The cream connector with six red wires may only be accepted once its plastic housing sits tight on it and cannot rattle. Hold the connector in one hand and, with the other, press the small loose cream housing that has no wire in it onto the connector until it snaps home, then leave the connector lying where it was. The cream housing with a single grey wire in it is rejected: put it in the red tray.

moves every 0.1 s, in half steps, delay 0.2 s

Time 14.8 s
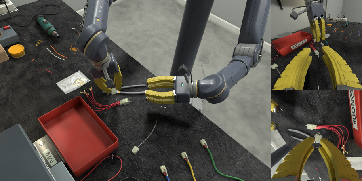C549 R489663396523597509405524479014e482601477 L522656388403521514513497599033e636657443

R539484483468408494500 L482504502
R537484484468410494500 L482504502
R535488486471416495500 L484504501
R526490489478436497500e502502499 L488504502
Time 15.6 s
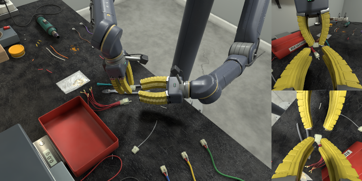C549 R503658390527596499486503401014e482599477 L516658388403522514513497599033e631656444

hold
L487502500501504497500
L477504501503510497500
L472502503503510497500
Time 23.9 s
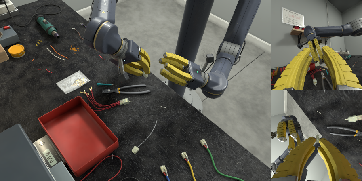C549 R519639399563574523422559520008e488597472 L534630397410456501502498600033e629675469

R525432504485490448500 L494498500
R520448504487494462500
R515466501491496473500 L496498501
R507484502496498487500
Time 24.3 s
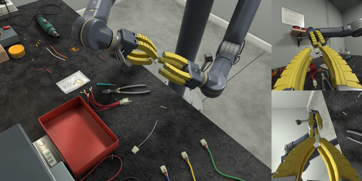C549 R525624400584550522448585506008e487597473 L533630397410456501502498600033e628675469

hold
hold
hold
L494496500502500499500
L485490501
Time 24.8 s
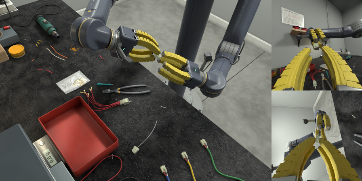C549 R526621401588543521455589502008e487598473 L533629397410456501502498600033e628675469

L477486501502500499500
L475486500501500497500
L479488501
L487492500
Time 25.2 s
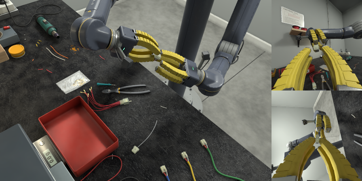C549 R526621401588543521455589503008e487599473 L530627397410456501502497600033e626674469

L494498500
hold
hold
L500500500500500500467
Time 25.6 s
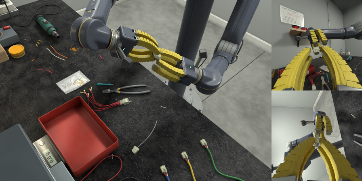C549 R526621401588543521455589503008e487599473 L527626397410457501502497600033e625673468

hold
hold
hold
hold
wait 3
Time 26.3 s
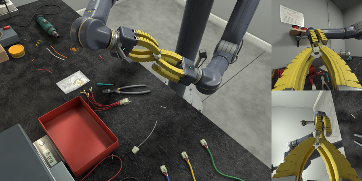C549 R526621401588543521455589503008e487598473 L527626397410457501502497600019e624673468

R502500499
hold
hold
R502500499500500500524
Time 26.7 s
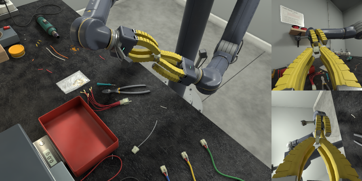C549 R526621401588543521455589503008e487598473 L527626397410457501502497600016e625673468

hold
hold
hold
hold
hold
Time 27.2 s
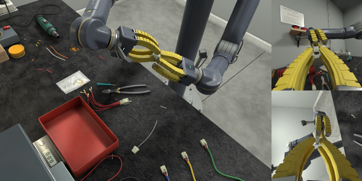C549 R526621400588543521455589503017e487598473 L527626397410457501502497600016e624673468

R496498499 L504502501
R487496498 L513506500
R475498496504504507500 L519514500501500497500
R465510491512508517500 L520522497501498491500
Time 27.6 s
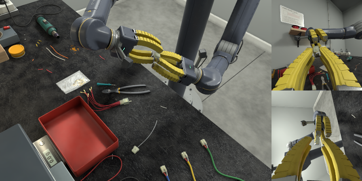C549 R526621400588543521455589503033e487598473 L527626397410457501502497600016e625673468

R458526489518516530500 L514528497501494485500
R459546484527524542500 L505532496502492480500
R456562483532532551500 L495538497502490474500
R459568480532536557500e504502499 L490540495501490472500e523504499
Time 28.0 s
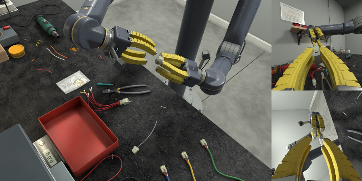C549 R520623399584551520446584512033e489593471 L531630397408462499500496600016e629675468

R459570480530542558500 L488538496501490472500
R458570480525546555500 L488538496501490472500
R458570480520548554500 L490538495501490470500
R458570482518550553500 L490538495501490470500
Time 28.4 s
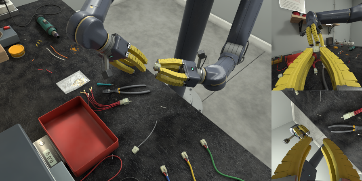C549 R511636395564575515427553544033e489593471 L529638396403479492493495600016e634676468

R459570480513554552500 L488536496501490472500
R459568480509556552500 L489538497501490472500
R460566482504556549500 L491538497501490472500
R463564483501554546500 L492536496501492472500
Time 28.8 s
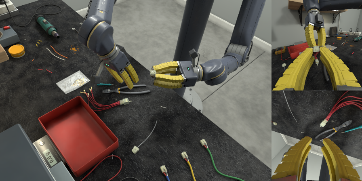C549 R503651391536593508435519574033e488597472 L527646395401499485485497599016e639675465

R468552485498546539500 L492530496501494478500
R477536489496534527500 L495520497501494485500
R487522494497520516500 L497512499501496489500
hold
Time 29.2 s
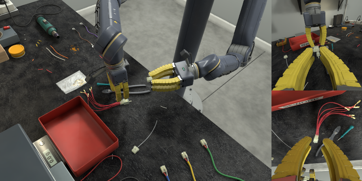C549 R495663388507600501463501593033e489603473 L525653394404517479479500598016e640674463

hold
hold
hold
R500516500
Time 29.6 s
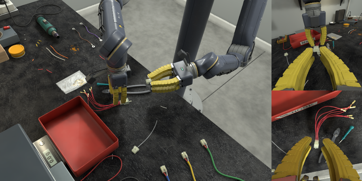C549 R493666387500600500472500596033e489604473 L525654394405522477477500597016e639673462

R500534500
R500548500
R500548500
R500536500
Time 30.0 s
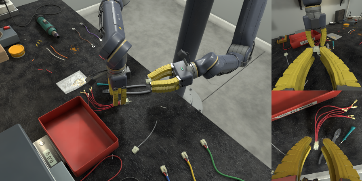C549 R493668387500600500472500596033e490606473 L525654394405522477477500597016e639673462

R500524500
R500510500
R500504500
hold
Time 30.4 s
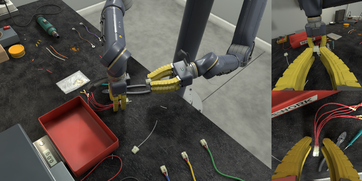C549 R493677387500600500472500596033e492610473 L525654394405521477477500597016e639673462

R500500500500500500467
hold
hold
hold
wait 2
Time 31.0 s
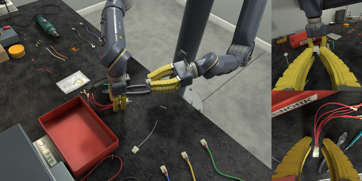C549 R493677387500600500471500596033e492610473 L525654394405521477477500597016e639673462

hold
hold
hold
hold
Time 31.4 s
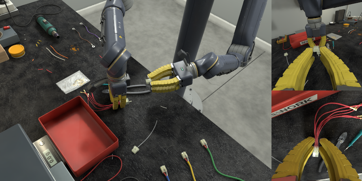C549 R493677387500600500471500596013e492610473 L525654394405521477477500597016e639673462

R500488500 L498500501
R500468500501502497500 L496502499
R502436499503504491500 L484506497
R504416501506506485500 L473510494
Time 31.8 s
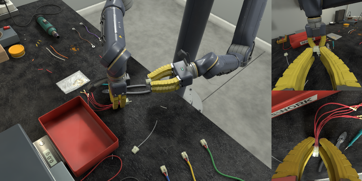C549 R493677387500600500471500596012e492609473 L525654394405521477477500597016e639673462

R504416501505506484500 L460512492e462492500
R504436501505506484500 L454514490e456490500
R503466501503504489500 L461512490500500500500e463490498
R502486499 L472508492
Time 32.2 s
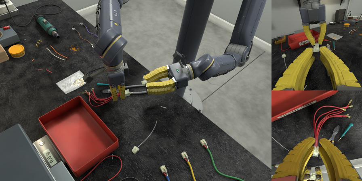C549 R494661387508600502475500597011e490601472 L520656393405521478477500597016e635672462

L486504496
hold
hold
hold
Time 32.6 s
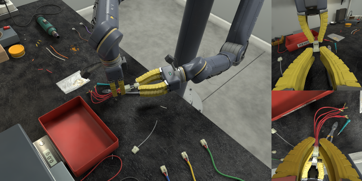C549 R494657387513599503477500597011e490598471 L513658392405521478477500597016e629671462

hold
hold
hold
hold
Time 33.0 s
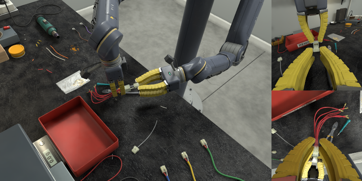C549 R494657387513599503477500597011e490598471 L513658391405521478477500597016e629671462

L495500497
L490500495498498501500
L485500494
L486502496
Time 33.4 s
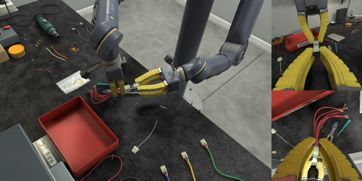C549 R494657387513599503477500597011e490598471 L513658391405521478477500597016e629671461

L489502497
L491502499
L491502499
L491502499
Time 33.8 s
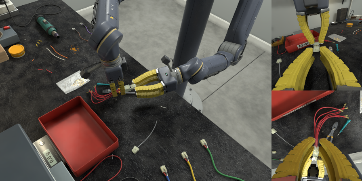C549 R494657387513599503477500597011e490598471 L510658390405521477476501597016e627670461

L493502498
hold
L500500500
hold
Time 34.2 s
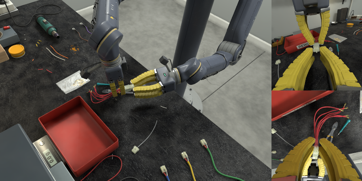C549 R494657387513599503477500597011e490598471 L509659390405521477476501597016e625669461

L500500500
L495502497
L489502497500500500510
hold
L496500499
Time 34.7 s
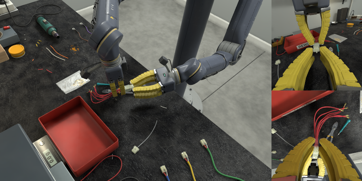C549 R494657387513599503477500597011e490598471 L508659390405521477476501597016e625669461

hold
hold
hold
L502500499
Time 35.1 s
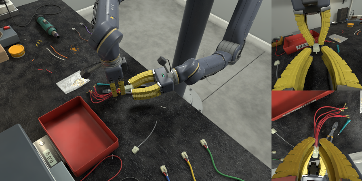C549 R494657387513599503477500597011e490598471 L507659390405521477476501597028e624669461

L511498503501502504500
L520496504502504506472
L516496503
hold
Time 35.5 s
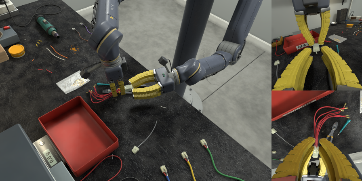C549 R494657387513599503477500597011e490598471 L508659390405520477477500597027e625669461

L499500503
hold
hold
hold
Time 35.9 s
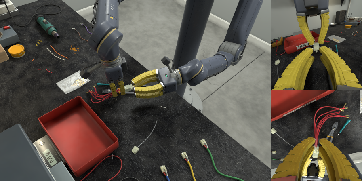C549 R494657387513599503477500597011e490598471 L510658390404519478478500598012e626669461

hold
L498500501
L489502497
L477504495
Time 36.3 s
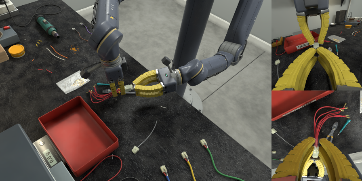C549 R494657387513599503477500597011e490598471 L510658390404519478478500598000e627669461

L468506494
L461508492
L454508490
L451508491
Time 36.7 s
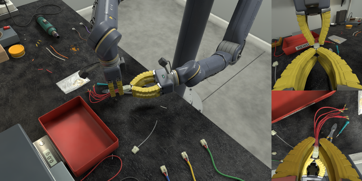C549 R492657387512599503477500597011e490598471 L506659389404518478478500598000e624668460

L456506496
L465504497
L474502498
L485498501
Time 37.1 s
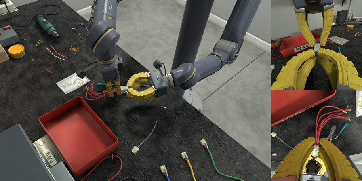C549 R491657387511599502478500598012e489598472 L502660388404517479478500598000e620666460

L506494506e502504506
L527490510
L534490512
L533490510
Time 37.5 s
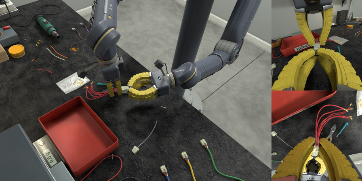C549 R492657387512599502478500597012e489598472 L503660388404518478478500598000e621667460

L522494508
L511498503
hold
R498500501
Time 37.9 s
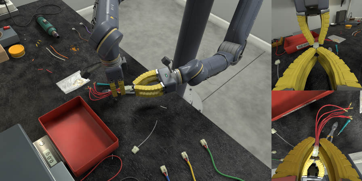C549 R494657387513599503477500597012e490598471 L510658390404519478478500598000e626670461

hold
L500500500500500500529
hold
hold
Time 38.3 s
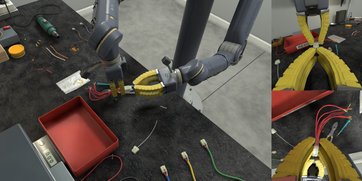C549 R494657387513599503477500597012e490598471 L510658390404519478478500598000e627670461

hold
hold
hold
hold
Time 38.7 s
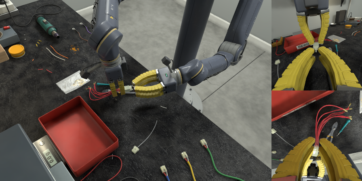C549 R494657387513599503477500597012e490598471 L510658390404519478478500598016e627670461

hold
hold
L492504496499504504500
L485508494497506509500
L480510492497508511500
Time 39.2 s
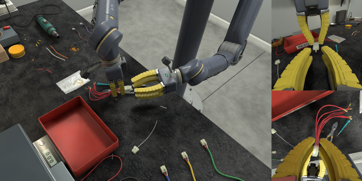C549 R494657387513599503477500597012e490598471 L510658390404519478478500598030e627670461

L481508494497506511500
hold
hold
L500498500
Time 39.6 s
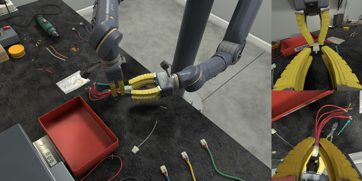C549 R494657387513599503477500597012e490598471 L506660389402512483483500599030e624668460

L500500500500500500485
hold
L500500500
hold
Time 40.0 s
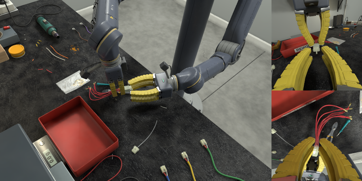C549 R494657387513599503477500597012e490598471 L506660389402510483483500599030e623668460

hold
hold
hold
L504500501500500500496
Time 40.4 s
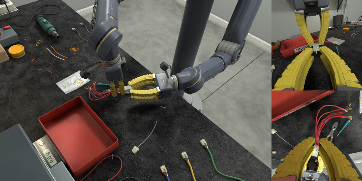C549 R494657387513599503477500597012e490598471 L506660389402510483483500599019e623668460

L509498501
L509498501
hold
hold
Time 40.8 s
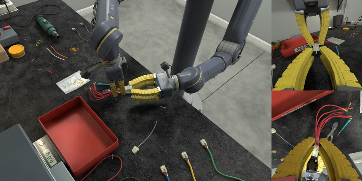C549 R495657387514599503476500597012e490598471 L507660389402511483483500599018e624668460

hold
hold
hold
L504500499501500502514
hold
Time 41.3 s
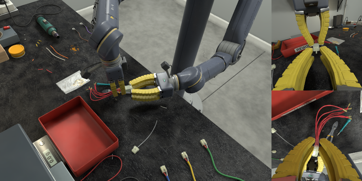C549 R495657387514599503476500597012e490598471 L507660389402511483483500599018e624668460

hold
hold
L503500501
L511500503
